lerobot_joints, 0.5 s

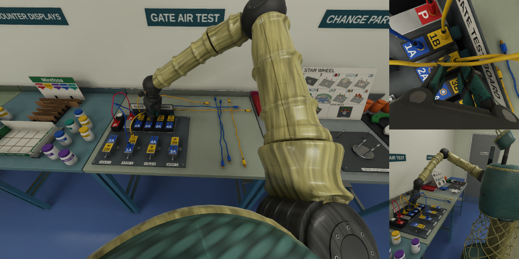R joints 120 31 38 100 -82 -39 43, 835 -176 78, 30 8 -95, 30 -95 2, 28. Torso joints 681. Base. Head -30 46. Camera 120 -41 670, 60 -35 -72, -50 -87 0
{"j1.pos": 120.0, "j2.pos": 30.9, "j3.pos": 37.6, "j4.pos": 100.2, "j5.pos": -82.3, "j6.pos": -39.3, "j7.pos": 43.0, "grip.pos": 25, "t1.pos": 681.3, "forward.pos": 0.0, "left.pos": 0.0, "turn_left.pos": 0.0, "pan.pos": -30.1, "tilt.pos": 46.3}

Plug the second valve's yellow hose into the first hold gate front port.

{"j1.pos": 121.2, "j2.pos": 32.5, "j3.pos": 42.8, "j4.pos": 95.5, "j5.pos": -69.7, "j6.pos": -52.2, "j7.pos": 27.4, "grip.pos": 25, "t1.pos": 681.2, "forward.pos": 0.0, "left.pos": 0.0, "turn_left.pos": 0.0, "pan.pos": -29.9, "tilt.pos": 46.2}
